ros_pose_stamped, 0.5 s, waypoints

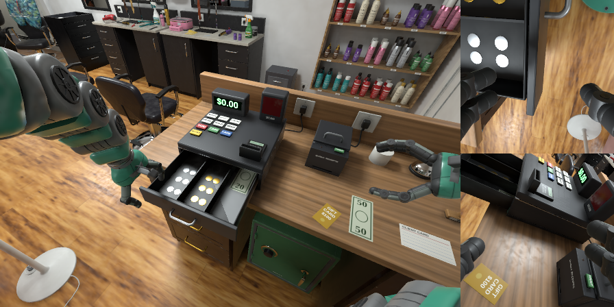R 370 -360 1144, 55 75 -37, 79 -33 51, 94, tips 0 -58 146, 12 53 147, -12 53 147. L 402 234 1028, 19 -9 -98, -89 41 -21, 77, tips 0 49 146, 12 -45 146, -12 -45 146. Camera 33 0 1498, 74 0 -67, 0 -100 0
right_pose: {position: {x: 0.3700, y: -0.3600, z: 1.1439}, orientation: {x: -0.601, y: -0.571, z: -0.551, w: 0.099}}
right_gripper: {position: 0.0937}
right_thumb: {thumb_x: 0.0000, thumb_y: -0.0580, thumb_z: 0.1458}
right_index: {index_x: 0.0115, index_y: 0.0527, index_z: 0.1468}
right_middle: {middle_x: -0.0115, middle_y: 0.0527, middle_z: 0.1468}
left_pose: {position: {x: 0.4021, y: 0.2338, z: 1.0284}, orientation: {x: -0.537, y: 0.837, z: -0.089, w: 0.059}}
left_gripper: {position: 0.0765}
left_thumb: {thumb_x: 0.0000, thumb_y: 0.0488, thumb_z: 0.1458}
left_index: {index_x: 0.0115, index_y: -0.0448, index_z: 0.1464}
left_middle: {middle_x: -0.0115, middle_y: -0.0449, middle_z: 0.1464}

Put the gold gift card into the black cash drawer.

right_pose: {position: {x: 0.3750, y: -0.3491, z: 1.1150}, orientation: {x: -0.583, y: -0.694, z: -0.417, w: 0.074}}
right_gripper: {position: 0.0649}
right_thumb: {thumb_x: 0.0000, thumb_y: -0.0426, thumb_z: 0.1423}
right_index: {index_x: 0.0115, index_y: 0.0373, index_z: 0.1373}
right_middle: {middle_x: -0.0115, middle_y: 0.0373, middle_z: 0.1373}
left_pose: {position: {x: 0.3868, y: 0.2927, z: 1.1001}, orientation: {x: -0.537, y: 0.837, z: -0.088, w: 0.056}}
left_gripper: {position: 0.0790}
left_thumb: {thumb_x: 0.0000, thumb_y: 0.0487, thumb_z: 0.1458}
left_index: {index_x: 0.0115, index_y: -0.0472, index_z: 0.1470}
left_middle: {middle_x: -0.0115, middle_y: -0.0472, middle_z: 0.1470}
